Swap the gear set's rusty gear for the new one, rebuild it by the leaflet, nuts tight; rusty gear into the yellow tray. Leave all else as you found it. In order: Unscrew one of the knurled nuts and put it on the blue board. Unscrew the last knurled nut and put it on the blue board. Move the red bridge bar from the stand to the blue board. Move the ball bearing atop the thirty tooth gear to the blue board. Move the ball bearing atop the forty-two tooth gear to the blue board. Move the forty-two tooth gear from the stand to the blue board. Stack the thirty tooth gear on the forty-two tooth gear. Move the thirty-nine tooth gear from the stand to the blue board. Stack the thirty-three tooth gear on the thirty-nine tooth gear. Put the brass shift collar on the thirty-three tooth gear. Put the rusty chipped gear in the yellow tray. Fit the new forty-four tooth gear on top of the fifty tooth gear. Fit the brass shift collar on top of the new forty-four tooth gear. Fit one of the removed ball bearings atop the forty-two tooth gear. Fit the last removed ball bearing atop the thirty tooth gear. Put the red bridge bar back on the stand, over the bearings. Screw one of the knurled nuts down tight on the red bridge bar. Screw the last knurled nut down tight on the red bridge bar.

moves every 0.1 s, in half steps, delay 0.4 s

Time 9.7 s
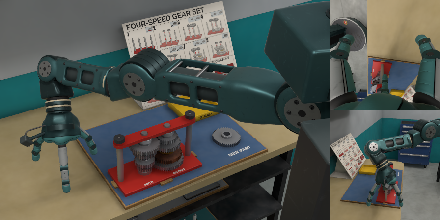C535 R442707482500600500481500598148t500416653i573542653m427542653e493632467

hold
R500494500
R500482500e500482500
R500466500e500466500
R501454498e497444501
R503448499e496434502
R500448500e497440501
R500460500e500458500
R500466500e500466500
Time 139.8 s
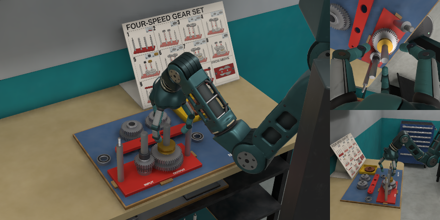C535 R505703525500600500552501414078t500453652i541524652m459524652e556691482

R444552576
R445564572
R447566571
R448566569
R451564569
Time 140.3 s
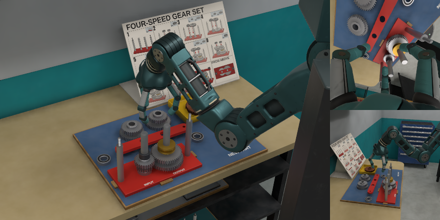C535 R494707541501600499552499414078t500453652i541524652m459524652e547683492

R462550554
R473534535
R487518518
R495506506
hold
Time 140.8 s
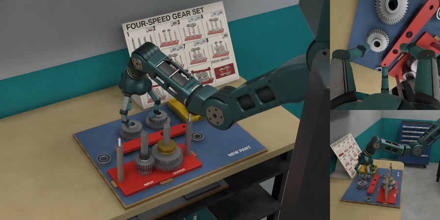C535 R480724559501600499552499414078t500453652i541524652m459524652e540672502

R500500500
hold
hold
R500514500
R500528500
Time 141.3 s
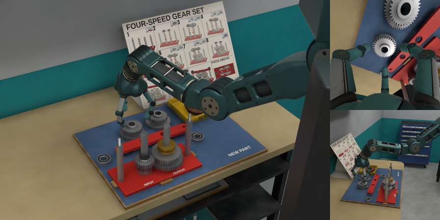C535 R479725561500600500552500414078t500453652i541524652m459524652e538670503

R501538499
R500542500t500503500i498499500m502499500
R500534500t500508500i493496500m507496500
R500520500t500512500i490494500m510494500
R500508500t500511500i490494500m510494500
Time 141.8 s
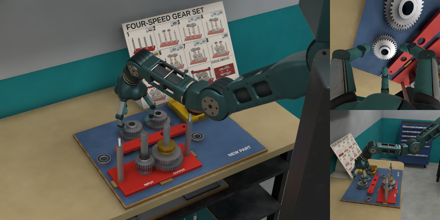C535 R479730561500600500552500414078t500453652i541524652m459524652e538670503

Rt500503499i496498499m504498499
R501502499t500508498i490494497m509495497
Rt500514495i482490493m517490493
Rt500516496i481489494m518490494
Rt500515496
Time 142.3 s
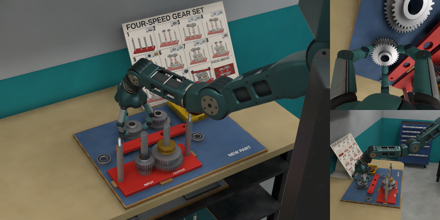C535 R479735561500600500552500414062t500461653i534520653m466519652e538670504

R501496499
R503482494
R502462486
R507442466500502500500
R513430444500504500500
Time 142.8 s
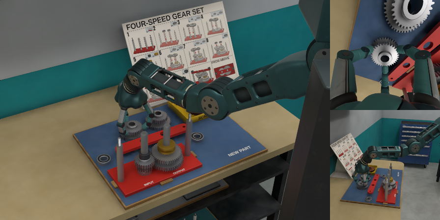C535 R479735561500600500552500414059t500462652i533519652m468519651e538670503

R518424433500504500500
R518422433500504500500
R516424431499506499500
R516426431
R518432427499504499500
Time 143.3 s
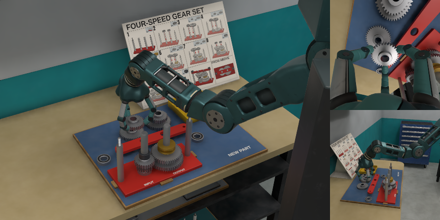C535 R482719548500600501550501413059t500462652i533519652m468519651e542678496

R520442418499506499500
R523460413499506499500
R523476413499506499500
R518488430499506499500
R510494453
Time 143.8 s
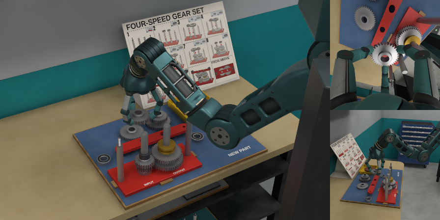C535 R486703530499600501546501411059t500462652i533519652m468519651e543682487

R505498477
R501498493
Ri483489494m517489495
Ri483489494m517489495
Ri483489494m517489495
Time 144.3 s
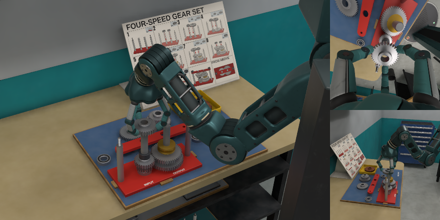C535 R490700515500600500542500409059t500462652i533519652m468519651e544685480

R501498499i483489493m517489494
R501500499i483489493m517489494
R500510500i483488494m517489494
R500524500i483489494m517489494
R500540500i483489494m517489494
R500554500i483488494m517489494
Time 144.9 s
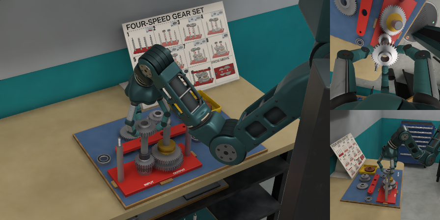C535 R490700514500600500542500409059t500462652i533519652m468519652e544685480

R501562499i483488494m517489494
R501564499i483488494m517489494
R500548500i483488494m517489494
R500532500t500511497i487491496m513492496
Rt500504499i495497499m504497499
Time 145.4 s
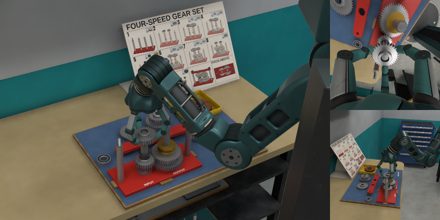C535 R490710514500600500542500409059t500462652i533519652m468519652e550689477

Rt500499500i501500500m499500500
R500502500t500499500m499501500
Rt500498500i501501500m499501500
Rt500498500i502501500m498501500
Rt500494500i505503500m494503500
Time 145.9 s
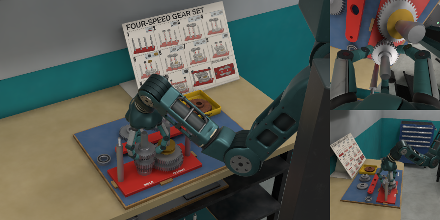C535 R490720514500600500542500409060t500461652i533519652m467519652e553691476

Rt500494500i507504500m493504500
hold
Ri503502500
R500496500t500497500i502501500m498501500
R500476500t500493500i505503500m494503500
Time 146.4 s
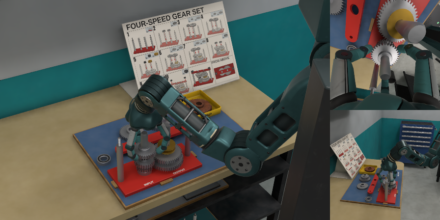C535 R490720514500600500542500409070t500456652i537521652m463521652e553691476

R500452500
R500428500
R499418504
R487434520
R475460542500498500500
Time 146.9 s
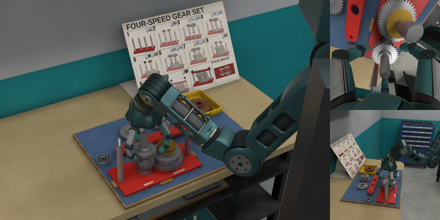C535 R490716514500600500543500409084t500449652i543525652m457525652e551690477

R464494567499496499500
R459520584500496500500
R465546590500496500500
R473566586501496501500
R481574583501496501500
